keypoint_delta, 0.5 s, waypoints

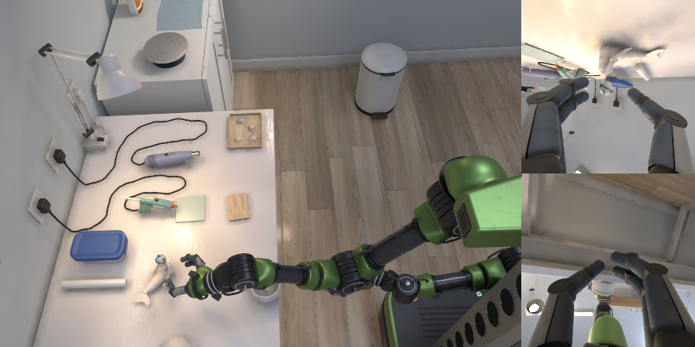R 138 1391 519, -94 31 -12, 21 28 -94, 9, tips 0 -14 145, 12 12 146, -12 12 146. L -307 1190 489, -69 53 49, -58 0 -82, 55, tips 0 37 145, 12 -35 146, -12 -35 146. Camera 2061, -5 82 57, 100 6 0

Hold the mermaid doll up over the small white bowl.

R500511500501501495500499504t500500500i500500501m500500501 L500511500497500496503500503t500500500i500500500m500500500
